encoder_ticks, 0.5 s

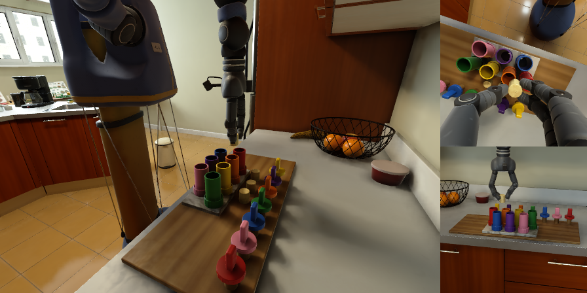R joints -40 114 26 124 -66 6 52, 566 -498 177, 1 0 -100, 6 100 0, 18, tips 0 -21 177, 15 21 178, -15 19 178. Torso joints 845. Base. Camera 616 -1074 365, -15 92 -37, 99 15 -2
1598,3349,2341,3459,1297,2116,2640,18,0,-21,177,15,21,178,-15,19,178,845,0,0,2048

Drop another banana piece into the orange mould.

1574,3334,2334,3444,1303,2089,2670,3,0,-15,175,15,16,177,-15,15,177,845,0,0,2048
